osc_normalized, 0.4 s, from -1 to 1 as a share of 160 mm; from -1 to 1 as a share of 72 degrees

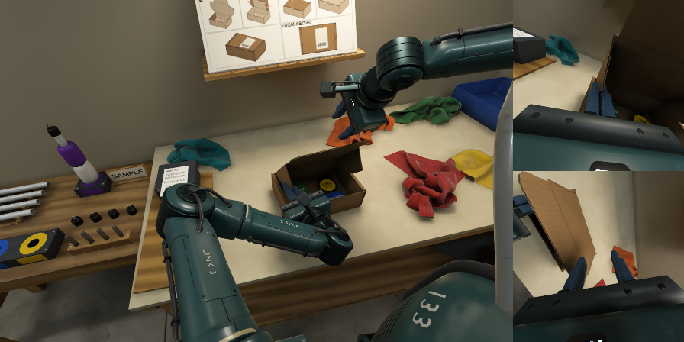R 522 -60 263, 52 5 -85, 85 0 52, 45. L 499 73 105, 98 15 -15, 17 -98 8, 2. Base. Camera 83 212 600, 71 -9 -70, -20 -98 -7

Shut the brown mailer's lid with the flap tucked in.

[-0.155, 0.037, -0.185, -0.018, 0.012, 0.022, 0.19, 0.000, 0.000, 0.000, 0.000, 0.000, 0.000, 1.00, 0.000, 0.000, 0.000]
